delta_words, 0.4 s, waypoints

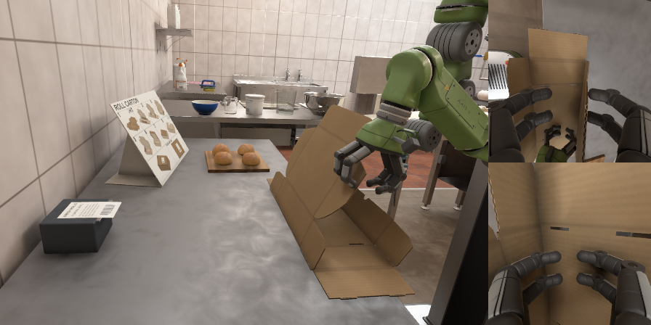R 199 409 843, -49 87 -7, 86 50 14, 21, tips 18 -19 131, 18 18 131, -18 17 131, -18 -18 131. L 260 252 606, -24 97 -2, -96 -25 -16, 48, tips 19 32 131, 18 -32 131, -18 -32 131, -18 32 130. Base. Camera 404, 2 33 95, 100 -5 0

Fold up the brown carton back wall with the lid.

R right 4 down 18 away 1 tipleft 1 open 7t500500500i500508504m500514504r500501500 L left 66 up 11 near 6 tipaway 9 ccw 3 tipleft 4 close 1t500500500i500500500m500500500r500498500 B500500500
